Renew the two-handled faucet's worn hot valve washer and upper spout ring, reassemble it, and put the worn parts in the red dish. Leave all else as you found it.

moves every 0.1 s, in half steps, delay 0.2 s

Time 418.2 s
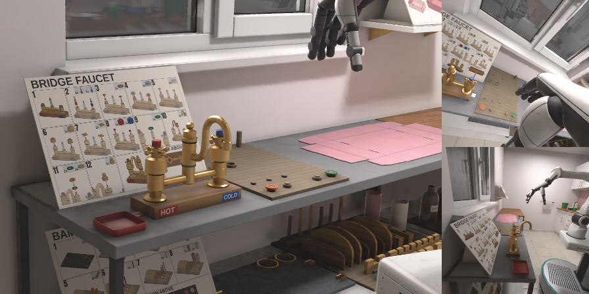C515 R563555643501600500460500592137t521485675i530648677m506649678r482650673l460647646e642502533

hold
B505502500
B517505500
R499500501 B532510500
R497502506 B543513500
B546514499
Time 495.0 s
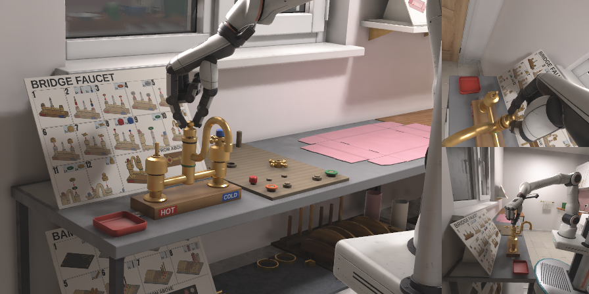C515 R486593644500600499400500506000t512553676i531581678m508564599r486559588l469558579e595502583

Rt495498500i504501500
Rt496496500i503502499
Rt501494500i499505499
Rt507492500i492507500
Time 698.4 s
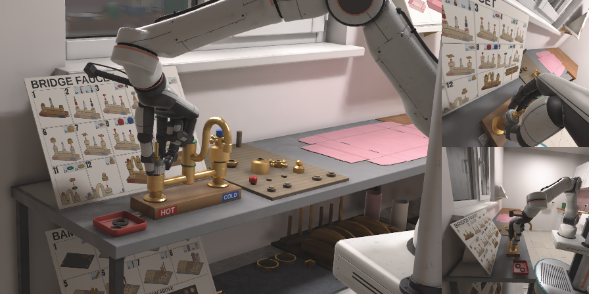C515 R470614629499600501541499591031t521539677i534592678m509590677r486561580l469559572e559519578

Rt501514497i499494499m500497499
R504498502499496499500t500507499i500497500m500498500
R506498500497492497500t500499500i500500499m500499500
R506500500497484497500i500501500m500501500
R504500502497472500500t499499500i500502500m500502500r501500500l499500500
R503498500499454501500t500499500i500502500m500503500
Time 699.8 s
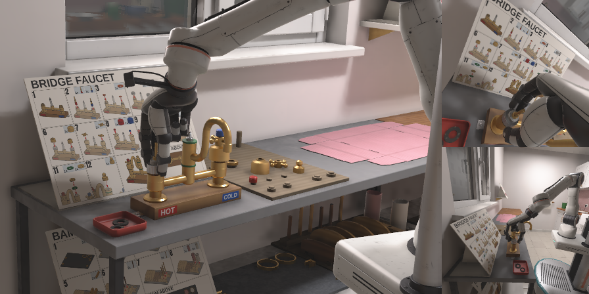C515 R470614629501600500460500592042t521534676i534598678m509597678r486557588l470555580e579507577

R501496501498452504500r500500502
R501496501498456504500l501499501
R501496501500460503500
R501496501500464503500
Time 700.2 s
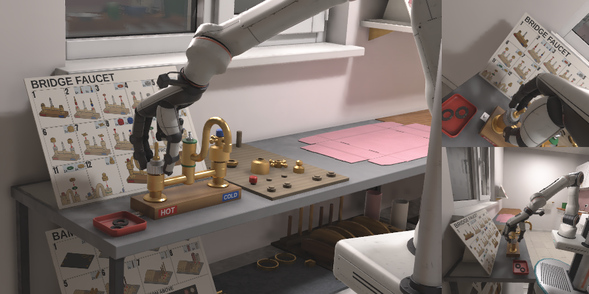C515 R470614629501600500423501564042t521535677i534598678m509598678r486557594l469556584e585504579

R500496500498464504500
R501496501497466503500
R501496501499466501500
R501496501500464503500
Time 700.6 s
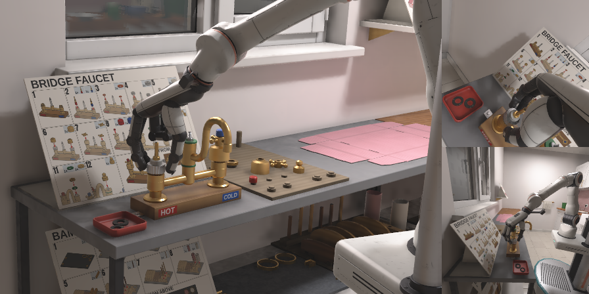C515 R470614629501600500408501540042t521535677i534598678m509598678r486557594l470556584e586505581

R500496503500464503500
R500496503499460501500
R500498503497454503500
R499498501498448504500
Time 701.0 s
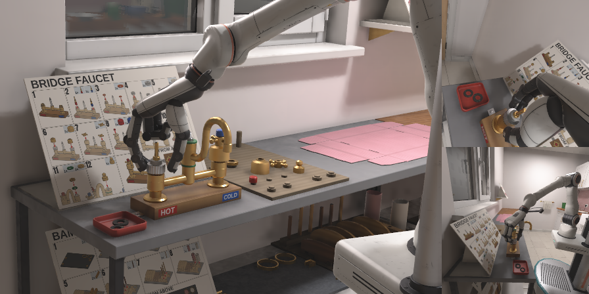C515 R470614629501600501402501518042t521535677i534598678m509598678r486557594l470556584e585505583

R499496501500444503500
R500496500499438501500
R500498503499434501500
R500498503499434501500
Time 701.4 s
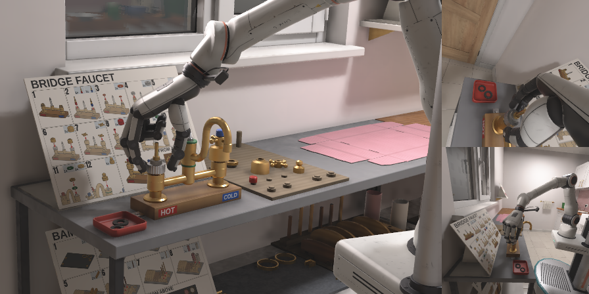C515 R470614629501600501403501474042t521535677i534598678m509598678r486557594l470556584e579510591

R500498503497434500500
R501498501497434500500
R501500501497434500500
R500500500499434501500
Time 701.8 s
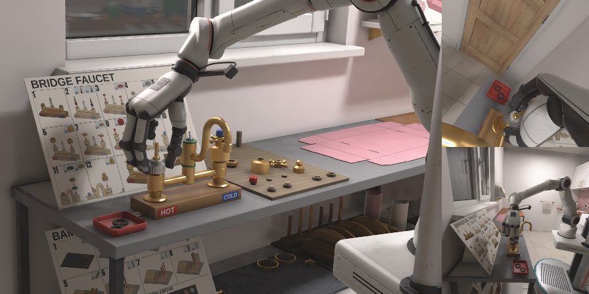C515 R470613629500600501427500431042t521535677i534598678m509598678r486557594l470556584e569518600

R497500500500434500500
R500498500499436499500
R499500499499446499500
R499500499499458499500
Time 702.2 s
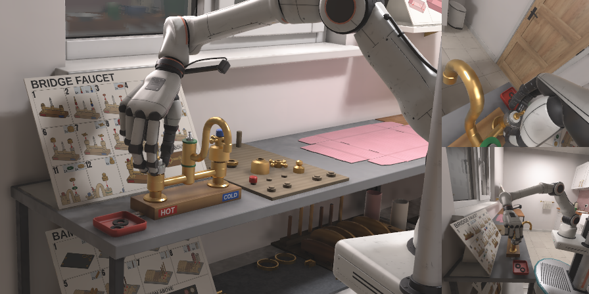C515 R469614629499600501464500407042t521535677i534598678m509598678r486557594l470556584e560527604

R500500500500476497500
hold
R501498499
hold
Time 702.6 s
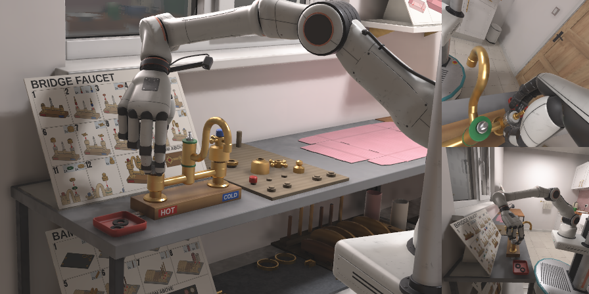C515 R469614629500600500494500400042t521535677i534598678m509598678r486557594l470556584e552537607

hold
R501498499
hold
hold
R501498499
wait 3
Rt500505500i500495500m500495500
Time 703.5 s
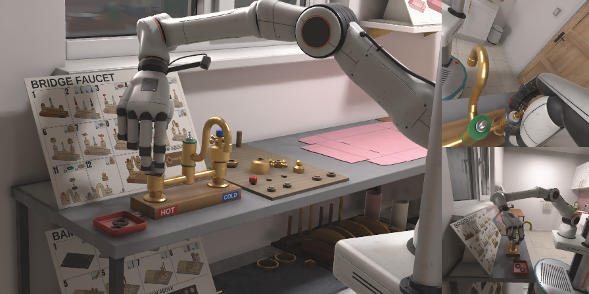C515 R469614629500600500494500400042t521535677i534598678m509598678r486557594l470556584e552537607

hold
Rt500505500i500495500m500495500
R501496499500504500500t500499500i500495500m500495500
R501496499500516500500i500494500m499500500
R503496500500530500500t500506499i499498499m500499499r500500499
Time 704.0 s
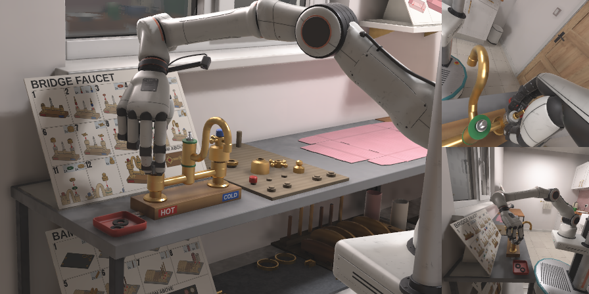C515 R469614629500600500494500400034t521538677i534593678m509593678r486557594l470556584e552537607

R504496502500546503500t501515497i499496498m500497498r500500496l500500497
R503496500500558503500t502520495i498492497m500492497l501500496
R503496500500564503500t502519495i498490497m499491497r500500496
R503494500500566503500t502519495i498489497r500500496l501501496
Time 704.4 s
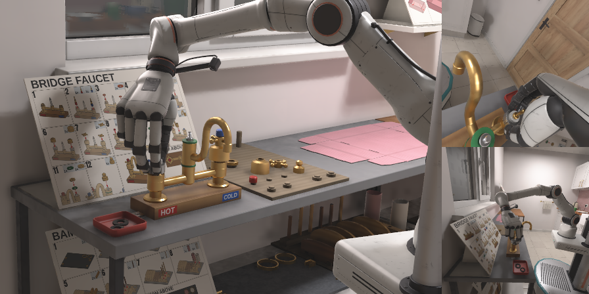C515 R469614629501600500462500407030t521540676i534592678m509591677r486557591l470556582e559528605

R504494499500566503500r500500496
R504494499503566503500r500501496l501501497
R503496500503566503500r500501496l500501497
R503496500503566503500
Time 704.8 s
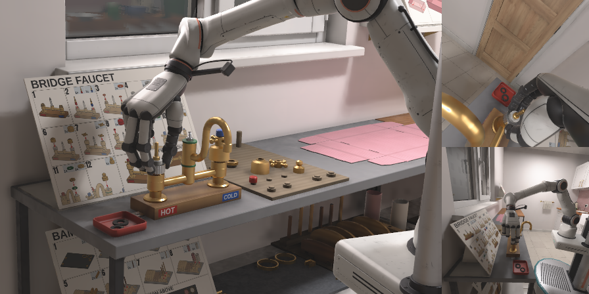C515 R469614629501600499423501437030t520540676i534591678m508590677r486557586l470557578e571516598

R503494500501566501500r499501496l500501497
R503496500501564501500
R503496500503560503500t503519495r499502497l500501498
R504496499504554502500
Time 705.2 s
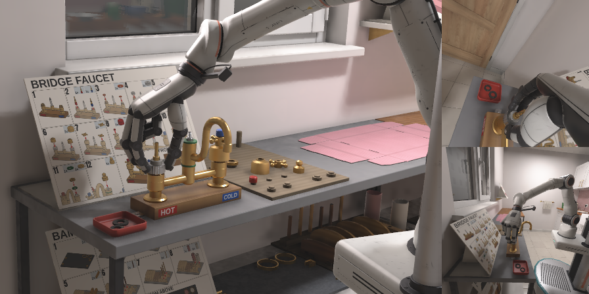C515 R469614629501600498402501481030t521540676i534591678m508590677r486558581l470558574e580509590

R504496499503548500500
R503496500503542500500r500502499l500501499
R503496500503536500500
R503496500503534500500
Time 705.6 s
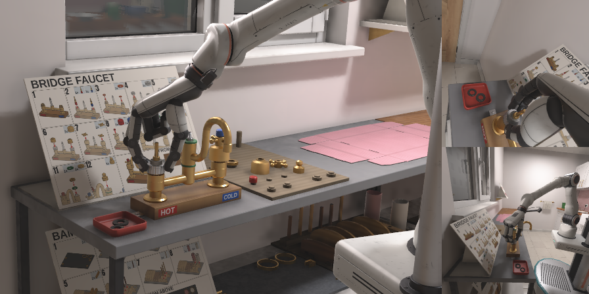C515 R470614629500600499401500515029t521540676i534591678m508590677r486559580l469559573e584506585

R503496500501536499500
R503498500501534499500
R503498500501534499500
R504498499501536499500
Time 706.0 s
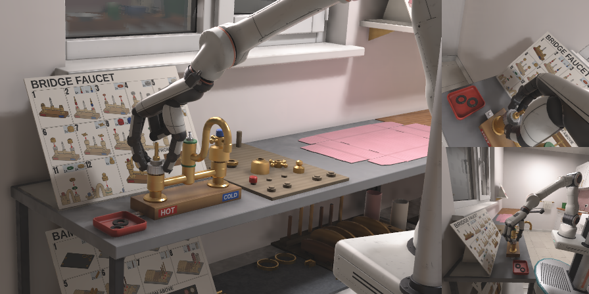C515 R470614629500600499410500544029t522540676i534591678m508590677r486561579l469560572e586505581

R503498500501538499500
R503498500501540499500
R503498500501544499500
R503498500501552499500
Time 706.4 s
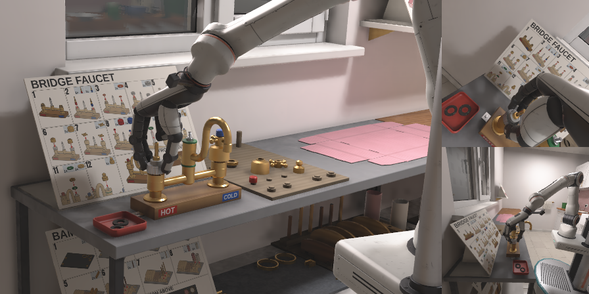C515 R470614629500600499423501564029t522540676i534591678m508590677r486561579l469560572e586504579

R503498500501560499500
R503498500501564499500
R503498500501566499500t500519494
R504498499501566499500
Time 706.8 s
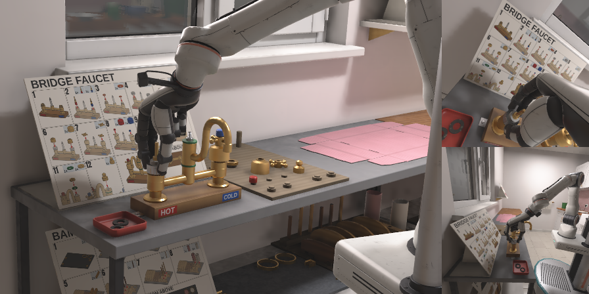C515 R470614629499600499461500592029t522540676i534591678m508590677r486561579l469560572e579507577

R504498499500564497500
R503498500500564497500
R504498499500562497500
R504498499497552497500
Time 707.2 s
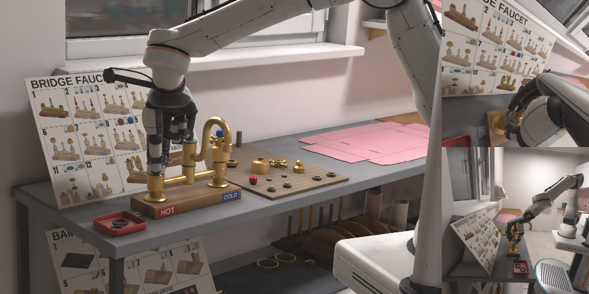C515 R470614629499600500510500599030t521540676i534591678m508590677r486561579l469560572e567513577

R506498500497540497500
R506498500499522499500
hold
hold
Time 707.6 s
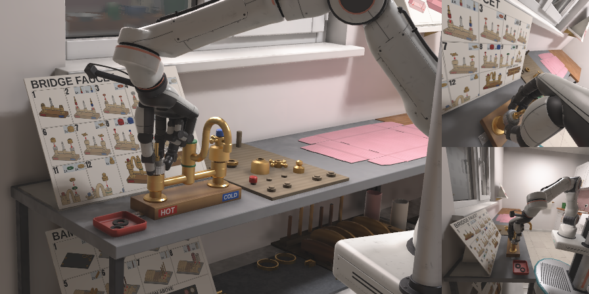C515 R470614629499600500540500592029t521540676i534591678m508589677r486561579l469560572e559519578

R503498500500500500500
hold
hold
hold
R503498500500500500500
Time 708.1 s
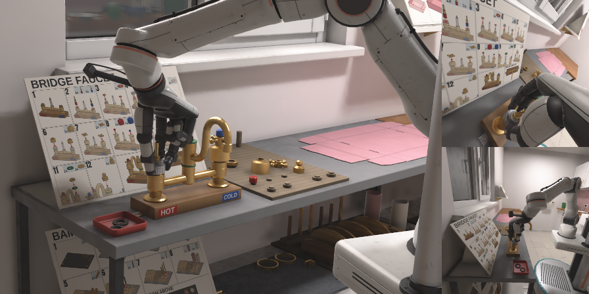C515 R469614629499600501541500591029t521540676i534590678m508589677r486561579l469560572e559519578

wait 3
Rt502519496i499491498
R506498500499496499500t501509498i499496499m500497499
R506498500499492499500t500500499i499500500m500501500
R506498500499484499500t499499500i500501500
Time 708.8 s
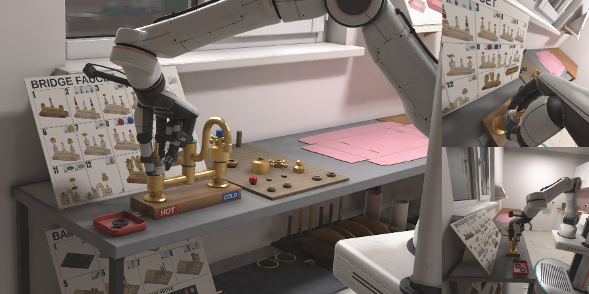C515 R469614629499600501541499591029t520540676i534590678m508590677r486561579l469560572e559519578

R506498500499472499500t499499500i500502500m500502500
R504498499499454501500t499499500i500502500m500502500
R503498500499440501500t499498500i500503500m500504500r501500500l499500500
R503496500501434501500i500503500
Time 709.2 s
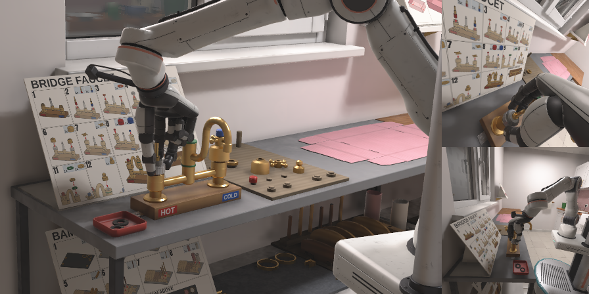C515 R470614629501600500530500596034t521536677i534592678m508591677r486561579l469560572e561517578

R501498499500432503500m500503500r500500501l500500501
R501498499500432503500t501500500i500502500m500503501r499496504l502498505
R503496500500434503500i500502500r499497509l502497508
R501496499500432503500m501502501r500499506l501498504
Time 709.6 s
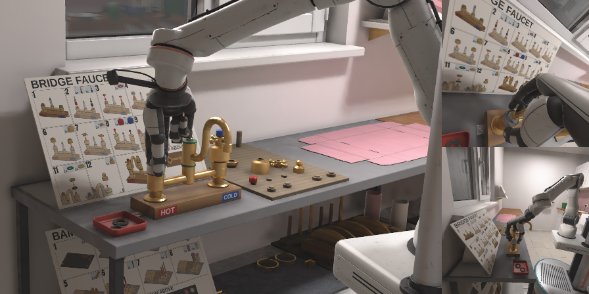C515 R470614629501600500477500597040t520535676i534596678m508595677r486560580l468560573e576508577

R501496499499434501500m501501500r500500503l501498504
R501496499499442501500r500500503l501498504
R503496500498452504500
R503496500498456504500r500500503l500500503
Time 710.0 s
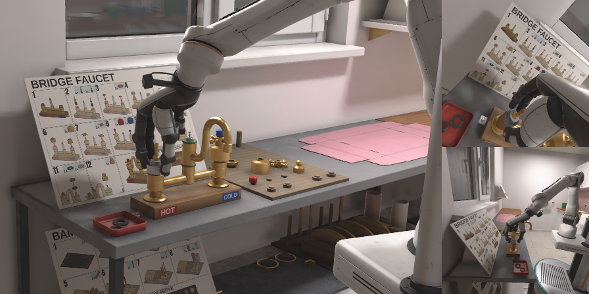C515 R470614629502600500434501575042t521535676i534598678m509598678r486558588l470556580e584505578

R501498501498462504500r500500503
R501498501500464503500r500500503l500500502
R501498501499466501500
R500496500499466501500
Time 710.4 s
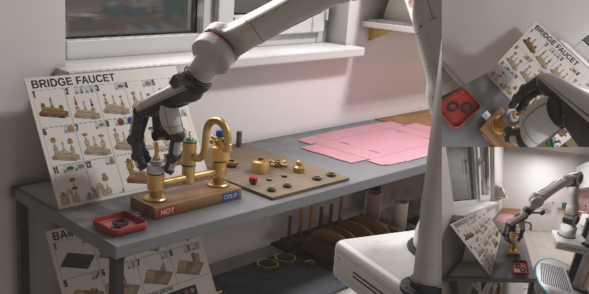C515 R470614629501600500416501554042t521535676i534598678m509598678r486557592l469555584e586504580

R500496500497464503500
R501498499498464504500
R501498501500464503500
R501498501499462501500
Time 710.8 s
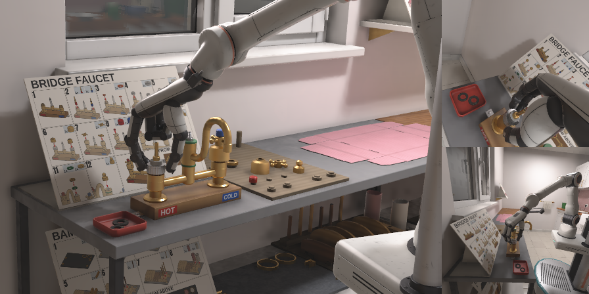C515 R470614629501600500404501527042t521535676i534598678m509598678r486557593l469555585e585505583

R501496501499454501500
R500498500499448501500
R500496500499444501500
R500498500497438503500
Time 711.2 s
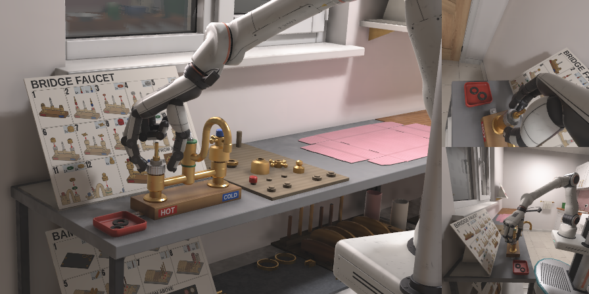C515 R470614629501600501400501495042t521535676i534598678m509598678r486557593l469555585e582507587

R501498501497444503500
R501500501499456501500
R500498500497476500500
hold
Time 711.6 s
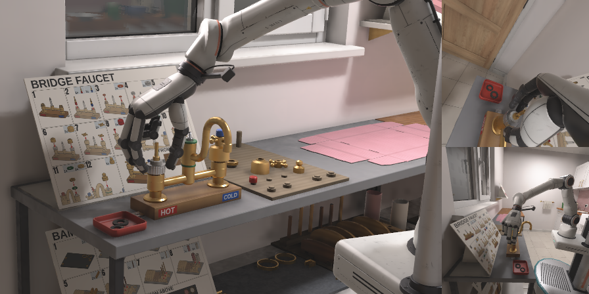C515 R469614629500600501411500455042t521535676i534598678m509598678r486557593l469555585e575512594

hold
R503500500500500500500
Rt500501500i500498500m500498500
Rt500505500i500494500m500495500
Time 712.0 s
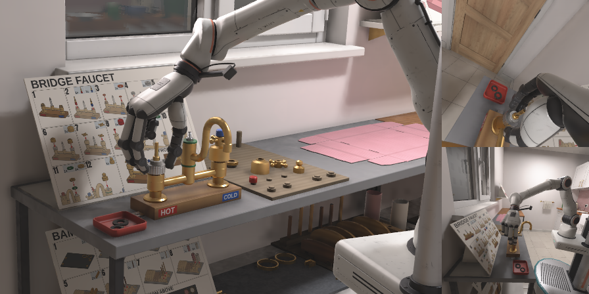C515 R469614629500600500414500449042t521535676i534598678m509598678r486557593l469555585e574513595

Rm500495500
Rt500504500i500494500m500495500
R503496497500502500500t500499500i500499500m500495500
R504498499500512500500m500495500
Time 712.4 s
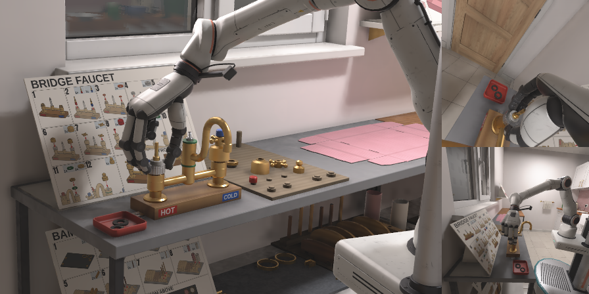C515 R469614629500600500414500449034t521538677i534593678m509593678r486557593l469555585e574513596

R504500499500526500500t501506499i499495499m500498499l501500499
R506500500500544500500t501514497i499491498m500495497r500500496l501501497
R506498500501558501500t502521495i498488497m499491496l501501496
R504498499503560500500r500500496l501501496
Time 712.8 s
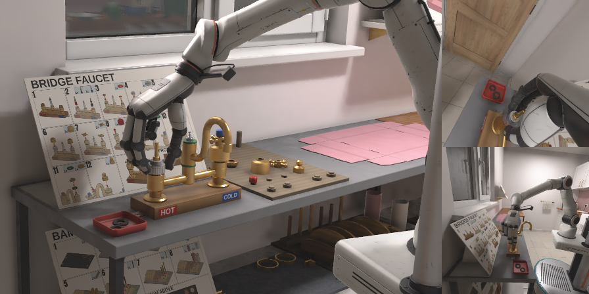C515 R469614629500600499408500461032t521539677i534592678m509591678r486557593l470555584e578510592

R503498500503556500500m499490496r500500496l501501496
R504498502503550500500i498488497r500500496
R504498502503544500500r500501496l500501497
R504498502503538500500r500501496l500501497
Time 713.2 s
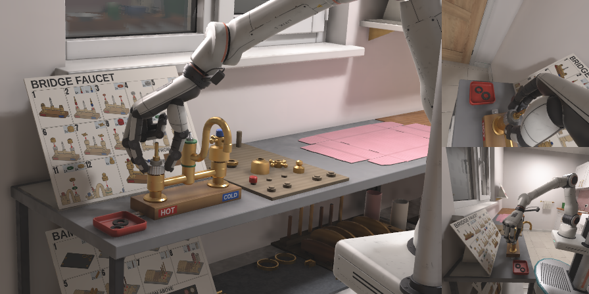C515 R469614629500600499400500498030t520540676i534591678m509591678r486557588l470556580e583507587

R504500502503536500500
R504500502501536499500t505519495r499501496l500501497
R504500502501536499500
R503500500501536499500
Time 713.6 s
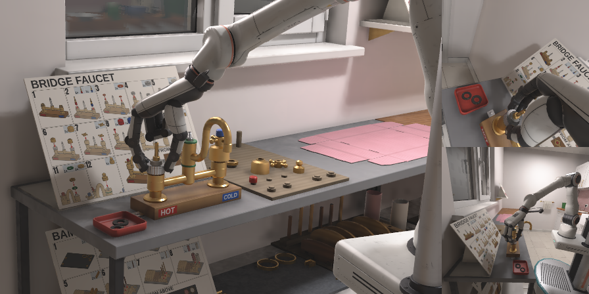C515 R470614629500600499405500531030t518540676i535591678m508591678r486558583l470558575e586505582

R504498499501534499500t508519495i497488496m500491497r500502498l500501498
R504498499501536499500
R503500500501540499500t510519495
R503500500501544499500
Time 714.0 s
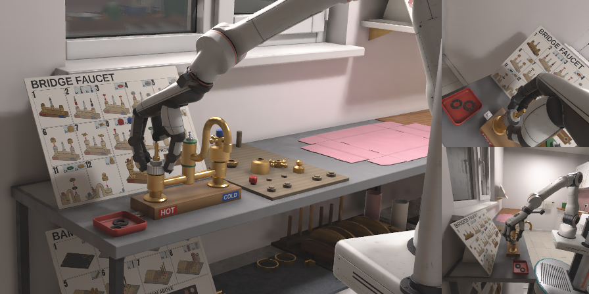C515 R470614629500600499414500552029t516541676i535591679m508590677r486559580l469559573e586504580

R503498500500498500500t512519495
hold
hold
R501498499
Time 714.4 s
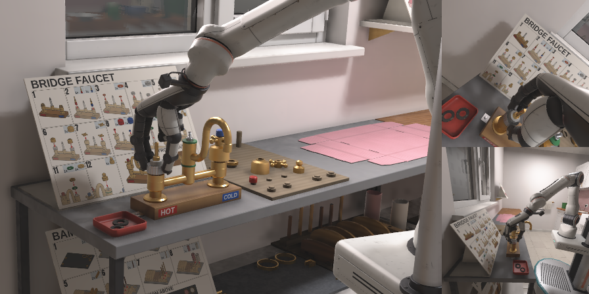C515 R470614629500600499425500566029t517541676i535591678m509590677r486561579l469560572e585505579

hold
Rt509518496i497488497m500493498
Rt504508499i499495499m500497499
Rt500499500i500501500m500500499
R501498499500500500500m500501500
Rt500499500i500502500m500502500
Rt500498500i500502500m500502500
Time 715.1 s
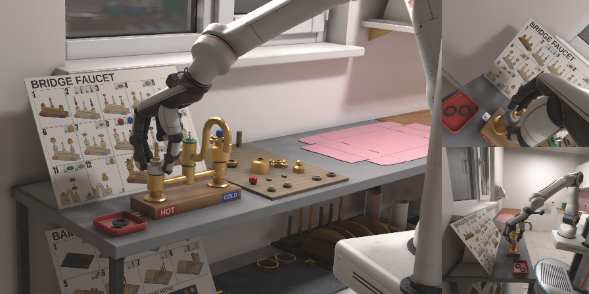C515 R470614629500600499422500562032t518539676i535593679m508591677r486561579l469560572e586504579

Rt501496500i500504500m500504500
R503488500t502491500i499509500m500511500r500500504l501498505
R503474500501500501500i499509499m500511500r500498505l500498504
R503450500t502495500r500497510l501497508
R503428500i500502500r500499506l500499505
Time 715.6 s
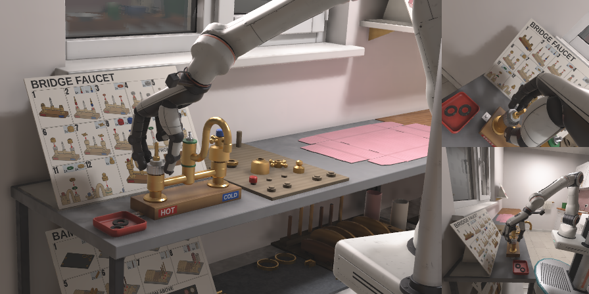C515 R470613629500600499422500562048t520532677i534600678m509600678r486560582l469558575e587504579

R506408503500498500500r500500505l500500504
R511400509500496500500r500500503l501500502
R529420531500488500500r500499504l501500502
R550456557499478499500l501500502
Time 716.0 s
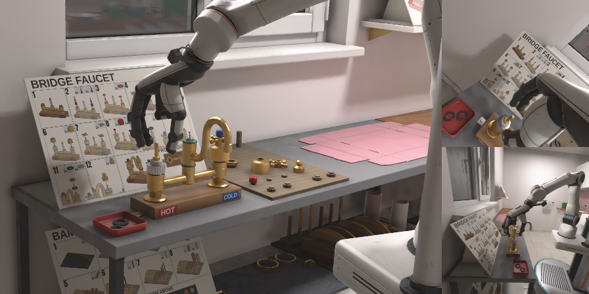C515 R470597630499600500421499561055t521529676i534604678m509604678r486558590l469557581e593502576

R564488574497474500500l500500502
R565496579499472501500l500499502
R567498580500472500500
R567498577500472500500
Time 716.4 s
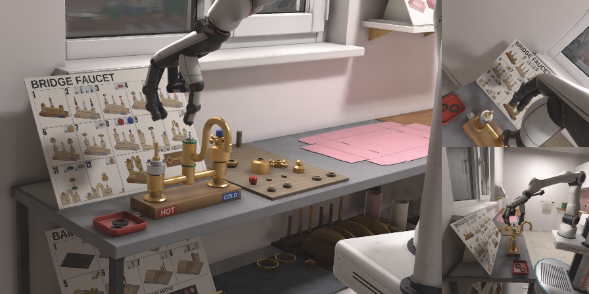C515 R481589642499600499412500548055t521529676i534604678m509604678r486557593l470556584e599501578

R571500582500470500500
R572500583500470500500
R572502583500470500500
R571508585501472499500
